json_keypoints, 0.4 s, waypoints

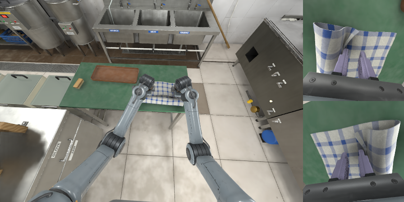R 623 -154 38, 26 -1 -97, -97 2 -26, 26. L 626 45 37, 26 0 -97, 97 -2 26, 26. Base. Camera 223 3 690, 45 2 -89, 5 -100 0
{"right": {"points": [591.8, -153.6, 153.5, 645.3, -154.9, 43.6, 600.8, -153.9, 31.6]}, "left": {"points": [595.0, 45.4, 152.4, 648.6, 44.7, 42.6, 604.1, 45.6, 30.6]}, "base": [0.0, 0.0, 0.000]}

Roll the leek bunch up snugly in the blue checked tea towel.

{"right": {"points": [601.7, -153.1, 167.1, 657.3, -154.4, 57.8, 609.0, -153.3, 44.7]}, "left": {"points": [605.2, 45.2, 166.2, 660.7, 44.4, 56.9, 612.4, 45.4, 43.8]}, "base": [0.2, 0.0, 0.000]}
